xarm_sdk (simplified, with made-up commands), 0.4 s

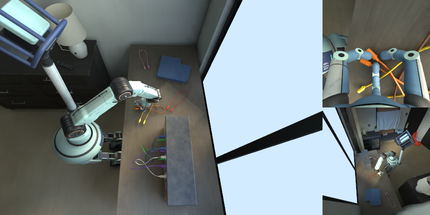R 365 212 7, -55 16 -82, 79 -23 -57, 22, tips 0 -20 132, 17 8 132, -17 8 131. Base. Camera 369 -411 1208, 13 43 -89, 98 -20 5
arm.set_servo_cartesian([364.6, 211.9, 6.9, -145.2, -0.1, 73.4])
arm.set_gripper_position(133)
arm.move_thumb(0.0, -19.6, 132.4)
arm.move_index(16.9, 8.4, 132.3)
arm.move_middle(-16.7, 8.4, 131.1)
base.move(0.0, 0.0, 0.0)

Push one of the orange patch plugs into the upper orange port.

arm.set_servo_cartesian([362.5, 212.7, 2.2, -144.8, 0.0, 73.4])
arm.set_gripper_position(76)
arm.move_thumb(0.0, -14.1, 132.4)
arm.move_index(12.9, 7.6, 132.3)
arm.move_middle(-12.0, 7.1, 132.6)
base.move(-0.1, 0.1, 0.0)
